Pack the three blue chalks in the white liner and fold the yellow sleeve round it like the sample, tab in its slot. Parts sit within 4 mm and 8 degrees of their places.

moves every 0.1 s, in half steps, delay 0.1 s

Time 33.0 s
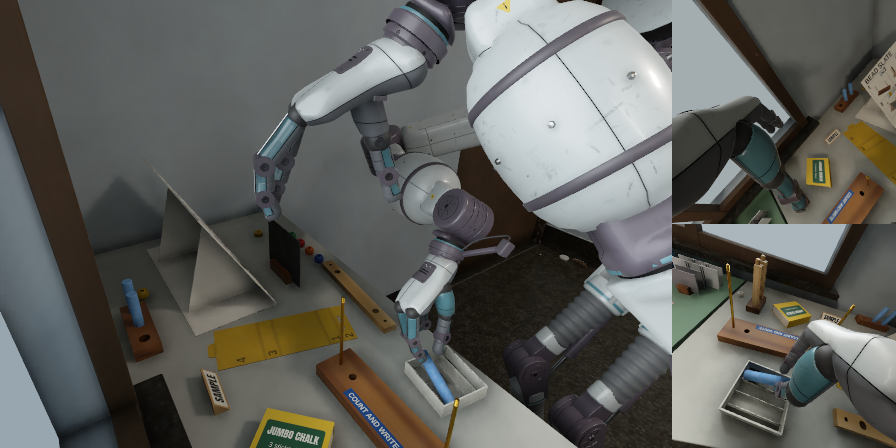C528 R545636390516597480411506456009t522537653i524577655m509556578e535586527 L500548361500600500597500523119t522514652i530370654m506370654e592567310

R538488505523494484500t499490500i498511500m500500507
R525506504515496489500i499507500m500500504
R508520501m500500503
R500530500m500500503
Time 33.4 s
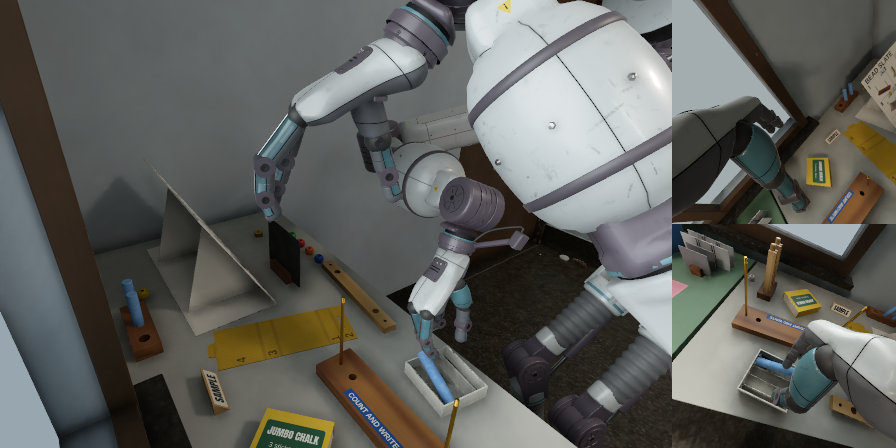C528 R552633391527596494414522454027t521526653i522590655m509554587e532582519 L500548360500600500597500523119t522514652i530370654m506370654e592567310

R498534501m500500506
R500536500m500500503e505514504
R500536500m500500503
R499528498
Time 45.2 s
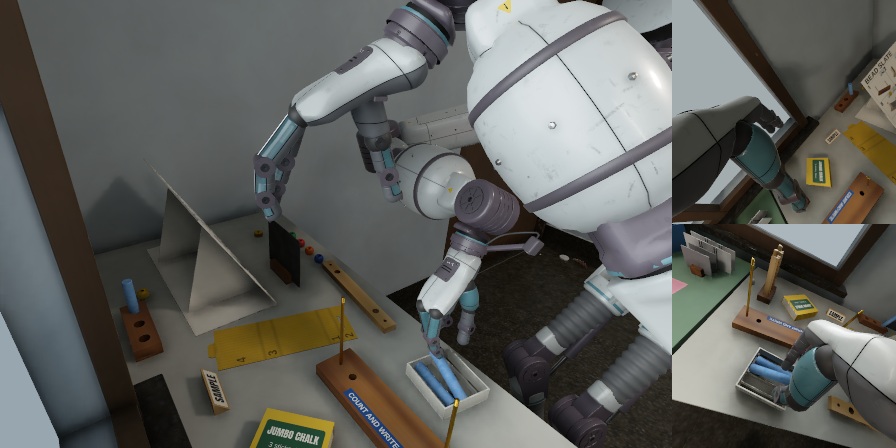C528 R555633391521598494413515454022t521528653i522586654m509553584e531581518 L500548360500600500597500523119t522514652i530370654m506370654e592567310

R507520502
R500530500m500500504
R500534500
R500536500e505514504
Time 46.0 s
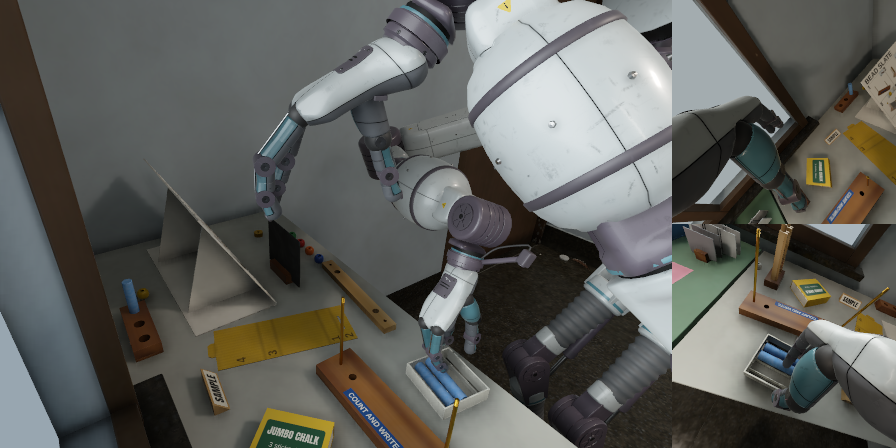C528 R558642392528596495415522453028t521525653i522591654m509554592e534587520 L500548361500600500597500523119t522514652i530370654m506370654e592567310

R500502500
R498480501i499502501
R489458508498504501500i499503501
R456454525494514505500i499501500e497474537
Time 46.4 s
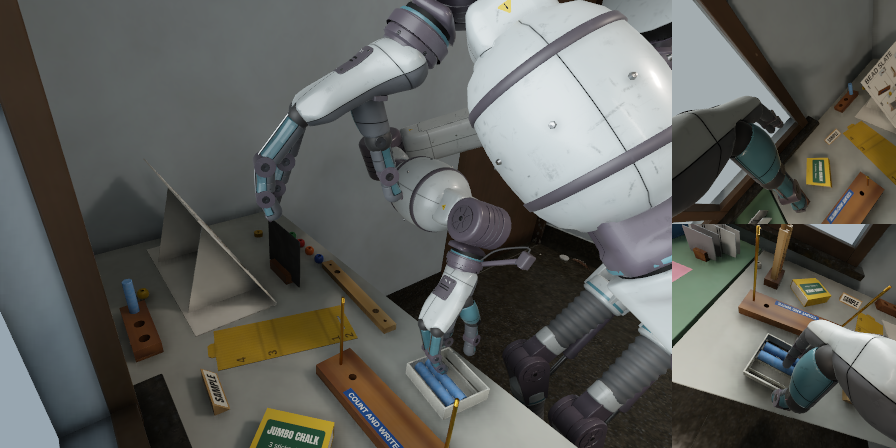C528 R558642392528596495415522453028t521525653i522591654m509554592e534587520 L500548361500600500597500523119t522514652i530370654m506370654e593567310

R423472544491526509500i500499500e505480561
R400484553491528511500e511486573
R396488554493524510500e513488569
R393488546495518511500e512484561
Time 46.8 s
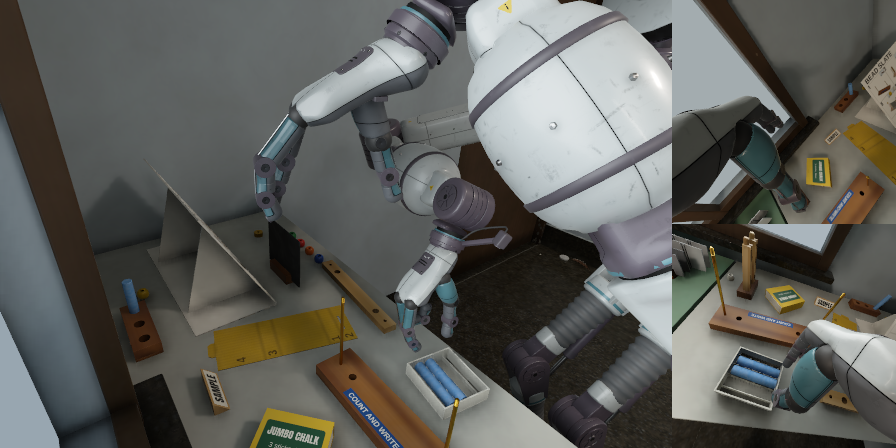C528 R544635399521597486408515465028t521525653i522591655m509554592e534583530 L500548361500600500597500523119t522514652i530370654m506370654e592567310

R392488539498512511500e509478546
R391484530502506513500e501472529
R395486522508502514500e495472511
R412488512511498512500e491474494
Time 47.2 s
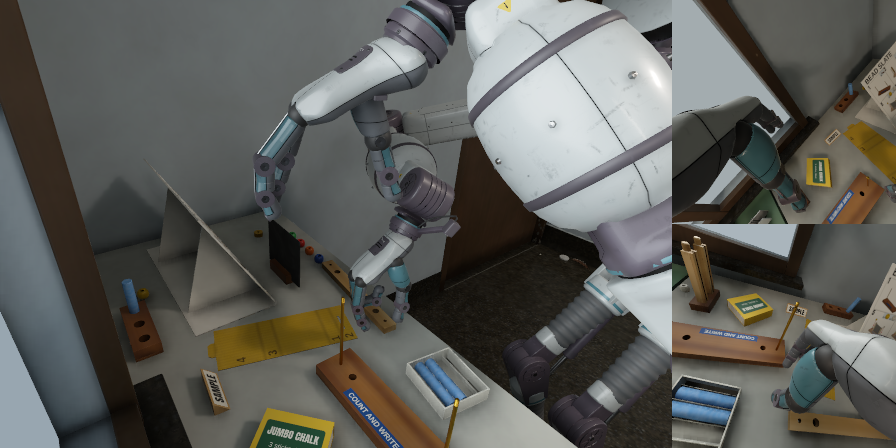C528 R521632407512598483404507473028t521525653i522591655m509554592e536578540 L500548361500600500597500523119t522514652i530370654m506370654e592567310

R429488505511498509500e488474484
R430492499516496508500e484474472
R415488495523494511500e478466457
R400488491532492514500e473458436
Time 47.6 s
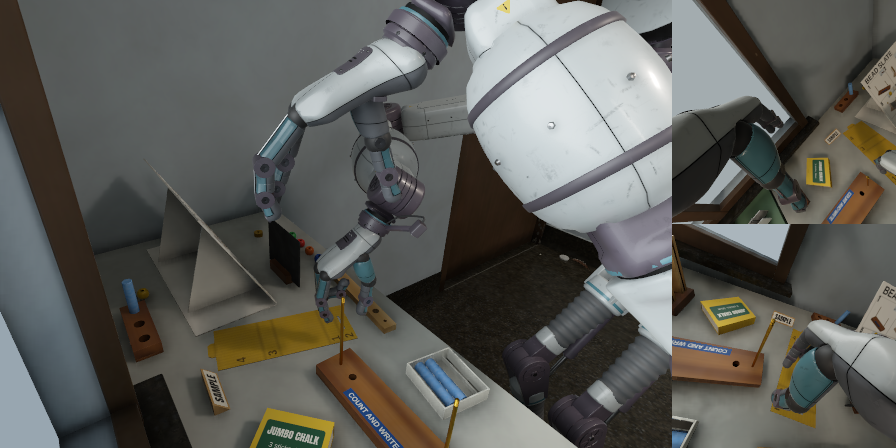C528 R504630409506600492404503472028t521525653i522591655m509554592e533573537 L500548361500600500597500523119t522514652i530370654m506370654e592567310

R392490487539492516500e470454418
R385488482543492518500e471452402
R385492482547492520500e476456396
R384494483548490522500e481458390
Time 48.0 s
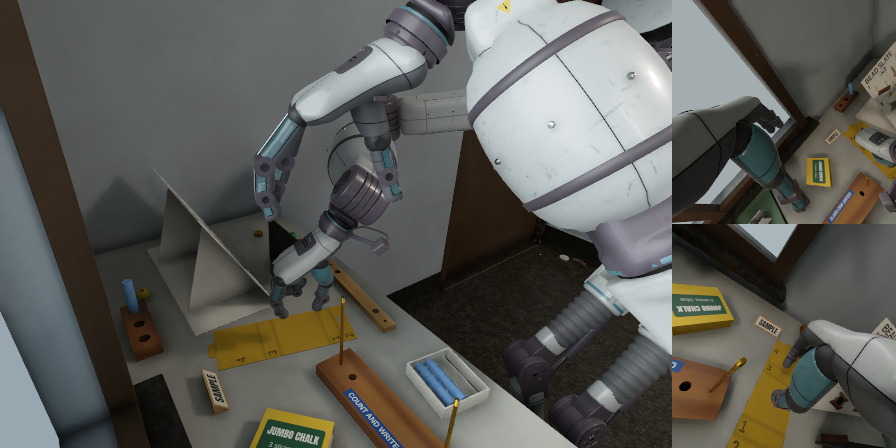C528 R482628408496598518405502468028t521525653i522591655m509554592e528564522 L500548361500600500597500523119t522514652i530370654m506370654e592567310

R385496485551490522500e489464387
R386500489550488525500e495472388
R388500492550486525500e501480393
R388504500549484526500e505490402
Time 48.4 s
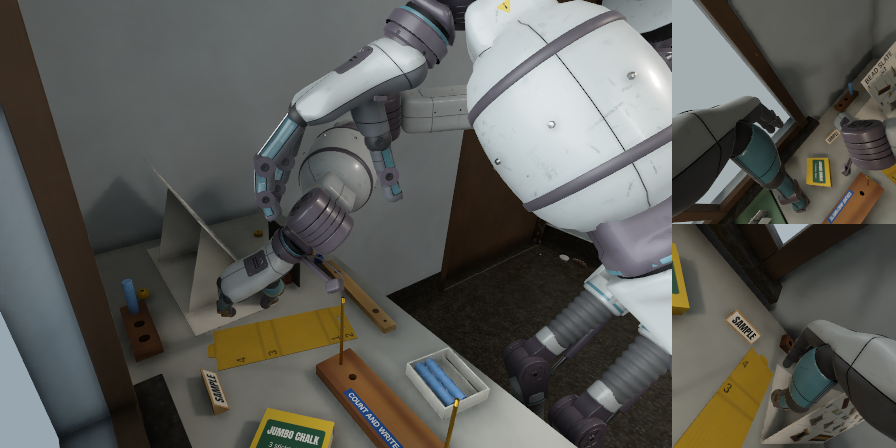C528 R457626406480585550408501462028t521525653i522591655m509554592e525556499 L500548361500600500597500523119t522514652i530370654m506370654e592567310

R388502505547484527500e510500409
R386504514544480527500e511512427
R388506520544478527500e515518442
R392508529540474528500e510524463
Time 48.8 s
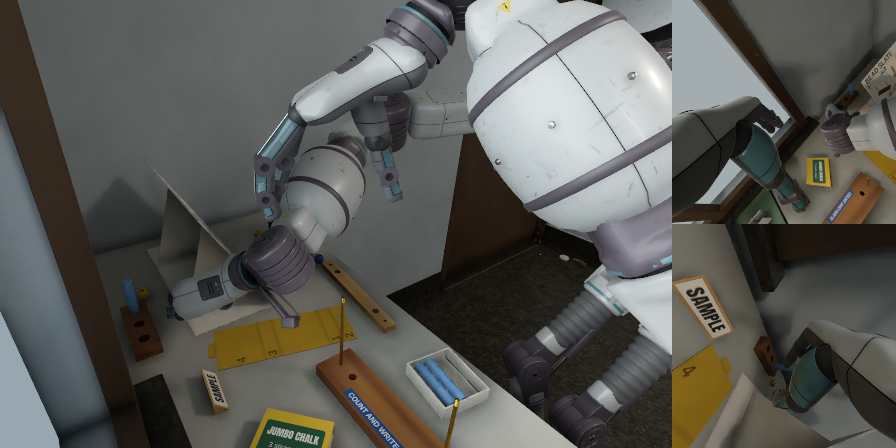C528 R433625408462559571412500452028t521525653i522591655m509554592e527556480 L500548360500600500597500523119t522514652i530370654m506370654e592567310

R394508535534472527500e507524480
R396508544530470525500e504528495
R406512544526472523500e505540504
R427520543518480514500e505546511
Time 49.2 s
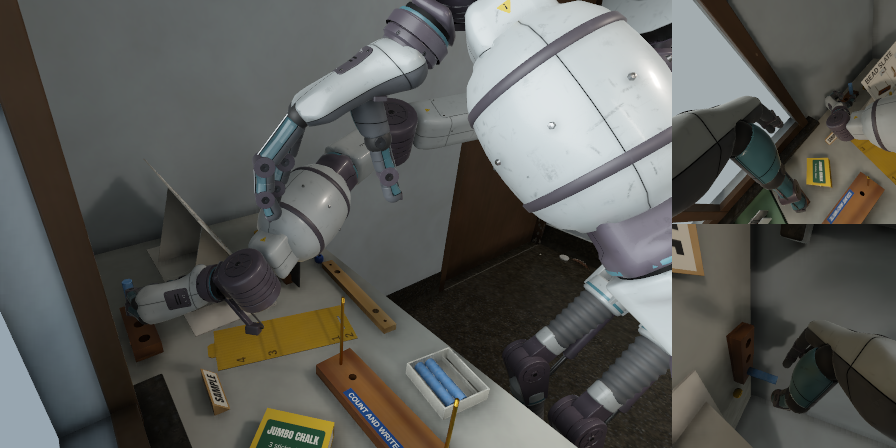C528 R410625415441531574422500438028t521525653i522591655m509554592e529561473 L500548360500600500597500523119t522514652i530370654m506370654e592567310

R451526538
R477520522
R493508508
hold
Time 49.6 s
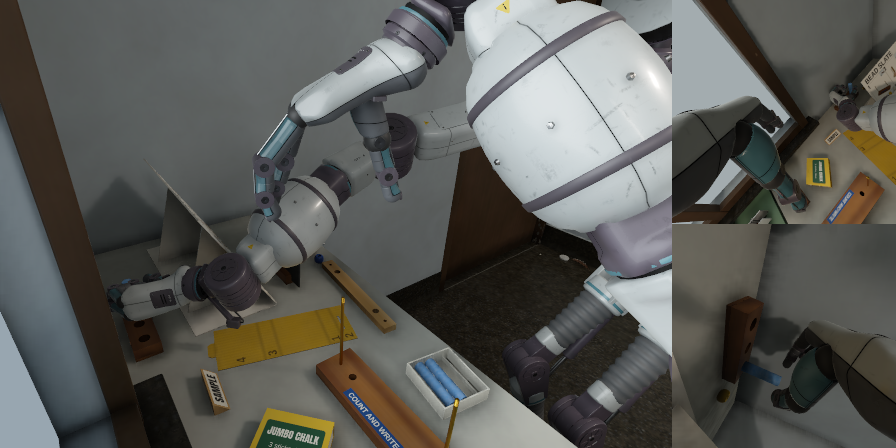C528 R398628422433521572427501432028t521525653i522591655m509554592e531568473 L500548361500600500597500523119t522514652i530370654m506370654e592567310

R501502502
hold
hold
hold
